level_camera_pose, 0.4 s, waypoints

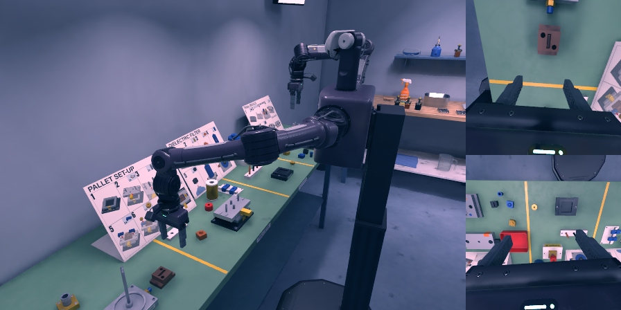R 331 387 1591, 0 100 0, -43 0 -90, 110. L -207 641 800, 0 100 0, -85 0 52, 70. Base. Camera 766, -1 39 92, 100 2 0
R583597648500600500457500410110 L448660450500600500415500552070 B500500500

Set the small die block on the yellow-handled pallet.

L439670438500600500414500551070
